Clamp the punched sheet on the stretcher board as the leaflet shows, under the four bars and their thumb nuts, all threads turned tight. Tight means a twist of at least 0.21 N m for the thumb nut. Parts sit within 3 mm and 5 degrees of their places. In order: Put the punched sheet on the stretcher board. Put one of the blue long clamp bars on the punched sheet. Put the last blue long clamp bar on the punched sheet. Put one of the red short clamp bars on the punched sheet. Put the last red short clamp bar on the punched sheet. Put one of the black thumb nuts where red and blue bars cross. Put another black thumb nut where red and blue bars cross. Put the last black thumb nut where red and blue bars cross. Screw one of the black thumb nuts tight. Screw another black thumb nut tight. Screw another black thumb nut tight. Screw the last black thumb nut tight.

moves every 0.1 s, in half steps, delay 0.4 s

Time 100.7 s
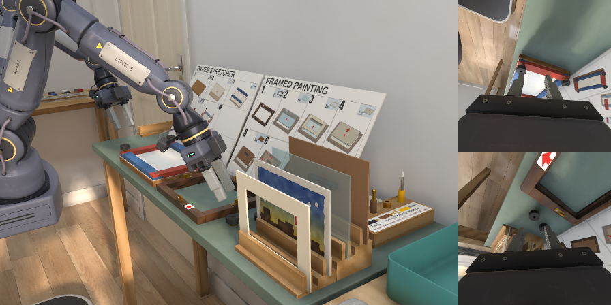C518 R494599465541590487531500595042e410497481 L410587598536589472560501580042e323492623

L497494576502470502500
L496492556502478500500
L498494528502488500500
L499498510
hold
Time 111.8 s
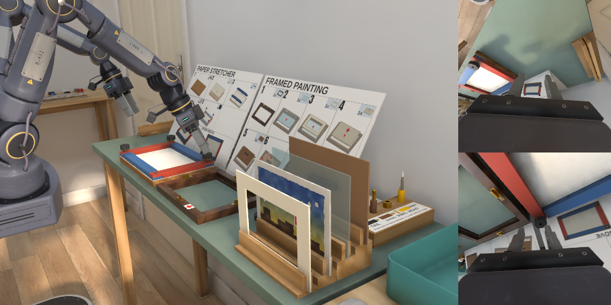C518 R479593540544590503493500600042e402491506 L410585629543590489524501597042e320491623

R539496397500514498500
R537502401498514498500
R539504399500514500500
R539508401500514500500
R541512397500514498500
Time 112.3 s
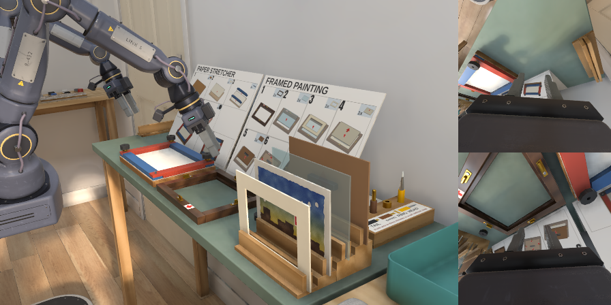C518 R489590515544590498506500600042e403491496 L410585629543590489524501597042e319491623

R541516403500512498500
R540518405500514498500
R540524407500516498500
R538530411500516498500
R533530426500514500500
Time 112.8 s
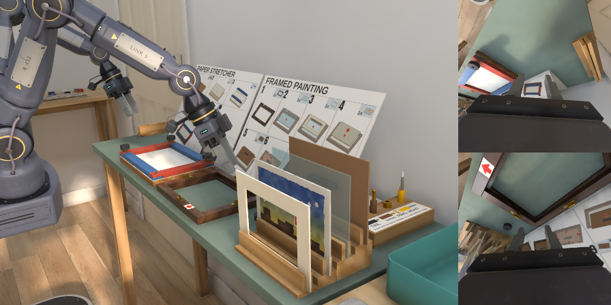C518 R500593489544590492518500598042e410495490 L410585628543590489524501597042e319491623

R522524448500510500500
R512514473498506498500
R503504488
R500498498
hold
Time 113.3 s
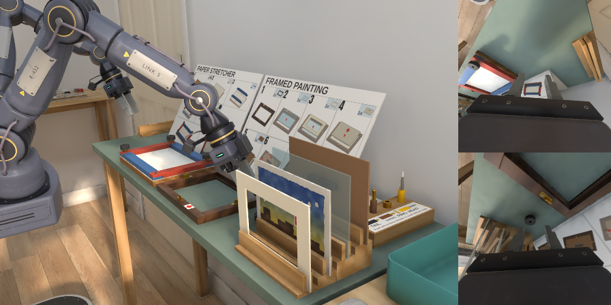C518 R509600468542590487530500595042e419504485 L411585628543590489524501597042e319491623

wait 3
R498496502
hold
R498498502
hold
hold
R498508500
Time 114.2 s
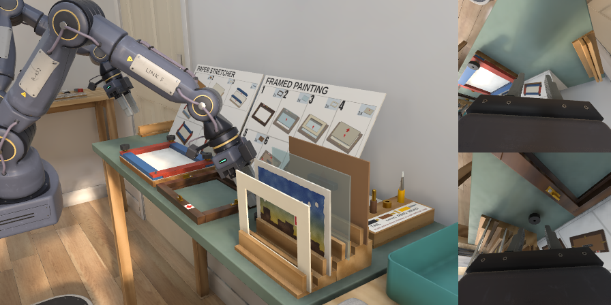C518 R510601467543589486531500595042e420504485 L411585628543590489524501597042e319491623

R498520500502500500500
R500528500
R502530498
R504528498
R504524498
R502518498
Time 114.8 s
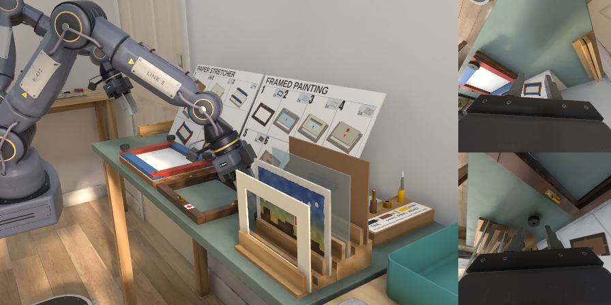C518 R510604467543589486531500595042e422506485 L411585628543590489524501597042e319491623

R502514498
R502508498
hold
hold
R496496502500500500460
